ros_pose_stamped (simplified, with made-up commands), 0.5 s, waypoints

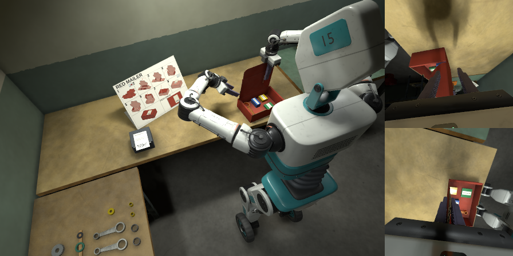R 549 -130 980, -1 -1 -100, -100 -5 1, 12. L 545 75 944, 4 -72 -70, 100 5 0, 55. Base. Camera -308 573 1895, 58 -15 -80, -34 -94 -7
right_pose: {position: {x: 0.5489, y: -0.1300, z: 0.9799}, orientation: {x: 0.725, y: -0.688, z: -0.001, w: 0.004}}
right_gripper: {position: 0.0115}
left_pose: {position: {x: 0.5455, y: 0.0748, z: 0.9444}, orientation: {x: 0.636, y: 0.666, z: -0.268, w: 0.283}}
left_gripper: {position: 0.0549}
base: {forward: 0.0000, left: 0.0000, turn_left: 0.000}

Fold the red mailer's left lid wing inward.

right_pose: {position: {x: 0.5502, y: -0.1302, z: 0.9799}, orientation: {x: 0.719, y: -0.695, z: 0.001, w: 0.002}}
right_gripper: {position: 0.0071}
left_pose: {position: {x: 0.5395, y: 0.0154, z: 0.9439}, orientation: {x: 0.637, y: 0.665, z: -0.271, w: 0.281}}
left_gripper: {position: 0.0556}
base: {forward: -0.0002, left: -0.0001, turn_left: 0.000}
